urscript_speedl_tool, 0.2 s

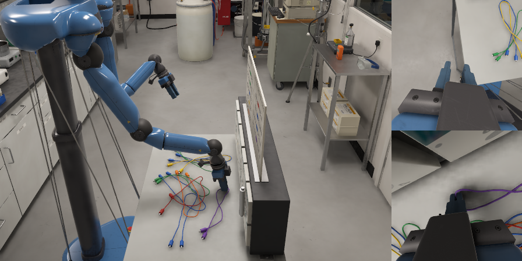R 104 1078 1382, 22 98 0, -27 7 -96, 2. L -141 872 1976, 47 87 -17, -34 0 -94, 28. Base. Camera 1094, -1 49 87, 100 3 0

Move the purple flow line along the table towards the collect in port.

speedl(in_tool([0.000, 0.000, 0.000, 0.00, 0.00, 0.00]), a=5) # right
rq_move(255) # right
speedl(in_tool([0.000, 0.000, 0.000, 0.00, 0.00, 0.00]), a=5) # left
rq_move(179) # left
set_base([0.000, 0.000, 0.00])
